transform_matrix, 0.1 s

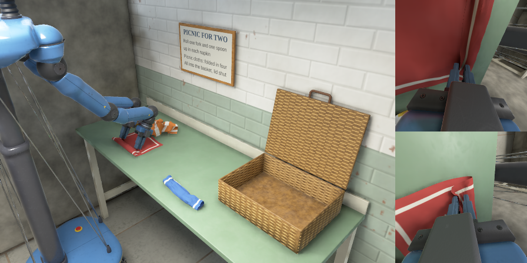R 473 -96 851, -53 0 -85, -85 0 53, 14. L 470 81 851, -52 0 -85, -85 0 52, 14. Base. Camera -270 -1525 1772, 57 67 -47, 75 -66 -3
right matrix: 0.004 -0.847 -0.532 0.473 -1.000 -0.004 -0.001 -0.096 -0.002 0.532 -0.847 0.851; gripper: 0.014
left matrix: 0.002 -0.852 -0.524 0.470 -1.000 -0.001 -0.002 0.081 0.001 0.524 -0.852 0.851; gripper: 0.014
base: 0.000 0.000 0.000

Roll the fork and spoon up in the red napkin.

right matrix: 0.004 -0.853 -0.522 0.478 -1.000 -0.006 0.001 -0.096 -0.004 0.522 -0.853 0.852
left matrix: 0.001 -0.851 -0.525 0.475 -1.000 -0.001 -0.001 0.082 0.000 0.525 -0.851 0.852
